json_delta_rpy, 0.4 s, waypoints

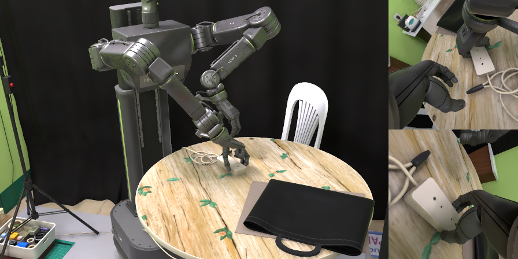R 545 62 750, 37 -8 -92, 3 100 -7, 44, tips 13 11 104, 21 66 105, 5 67 106, -9 36 47, -19 35 42. L 412 112 818, -9 -5 -100, -91 -41 10, 36, tips 12 -15 105, 20 -63 106, 5 -63 106, -8 -34 55, -18 -33 50. Camera 1682 -708 1530, -80 43 -42, 49 87 -4

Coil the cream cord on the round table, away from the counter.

{"right": {"position": {"x": 0.2, "y": -0.3, "z": 3.5}, "grip": 0.67, "thumb": {"thumb_x": 0.0, "thumb_y": -6.4, "thumb_z": 0.0}, "index": {"index_x": 0.0, "index_y": 6.4, "index_z": 0.0}, "middle": {"middle_x": -0.1, "middle_y": 6.2, "middle_z": 0.0}, "ring": {"ring_x": 0.0, "ring_y": -1.0, "ring_z": 1.0}, "little": {"little_x": 0.0, "little_y": 0.0, "little_z": 1.0}}, "left": {"position": {"x": -10.7, "y": 28.6, "z": 28.6}, "thumb": {"thumb_x": 0.1, "thumb_y": 0.0, "thumb_z": 0.0}, "index": {"index_x": -0.1, "index_y": 0.1, "index_z": 0.0}, "middle": {"middle_x": 0.0, "middle_y": -0.1, "middle_z": 0.0}, "ring": {"ring_x": -0.3, "ring_y": 0.4, "ring_z": 0.0}, "little": {"little_x": 0.6, "little_y": -0.2, "little_z": -0.6}}}
